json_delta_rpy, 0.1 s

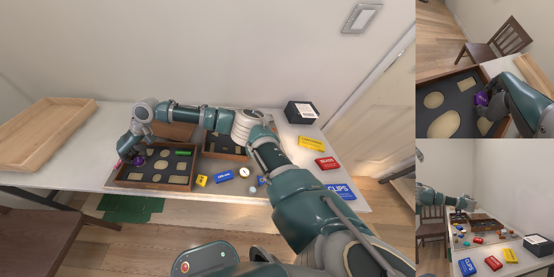R 486 173 48, 1 -1 -100, -20 98 -1, 18, tips 15 24 124, 16 70 125, 6 45 63, -10 42 56, -22 42 51. Base. Head -14 49. Camera 130 -21 515, 63 -16 -76, -25 -97 0

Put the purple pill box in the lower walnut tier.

{"arm": {"position": {"x": 0.0, "y": -0.6, "z": -1.4}, "rotation": {"roll": 0.1, "pitch": 0.1, "yaw": -0.5}, "grip": 0.03}}
